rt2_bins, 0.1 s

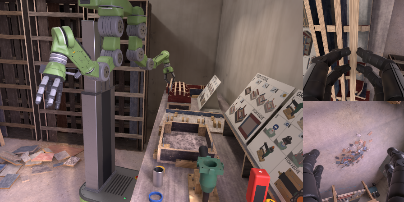R 104 -721 338, 2 -42 -91, 51 -78 38, 126, tips 18 -74 147, 18 74 147, -18 74 147, -18 -74 147. L 267 639 199, 29 5 -96, -94 -16 -29, 7, tips 19 11 145, 18 -12 146, -18 -12 145, -18 11 146. Base. Camera 663 -1316 571, -27 92 -27, 95 30 4

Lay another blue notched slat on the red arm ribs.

0 128 128 128 128 128 128 0 128 128 128 128 128 128 128 128 128 128 128 128 128 128 125 128 129 128 255 128 128 128 128 128 128 128 128 128 128 128 128 128 128 128
